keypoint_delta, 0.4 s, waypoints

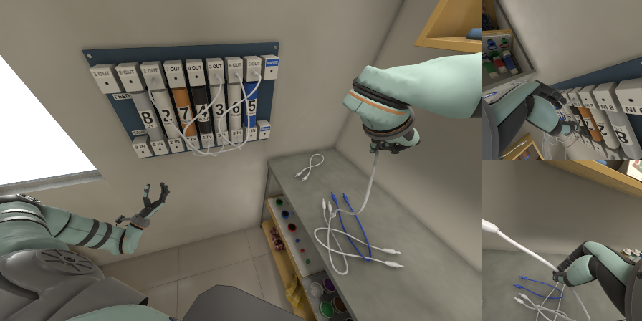R 319 233 300, 13 88 46, 96 0 -27, 0, tips 10 34 104, 15 39 104, 6 38 53. L -334 485 399, 6 -78 63, -64 -51 -57, 37, tips 13 -15 105, 18 -64 105, 3 -64 106. Base. Head 20 40. Camera 1503, -1 66 75, 100 1 0

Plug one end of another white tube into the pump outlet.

R500499502496502497505502495t506527487i505475485m500500500 L501500500497497497502501502t500500500i500499500m500500500 B500500500
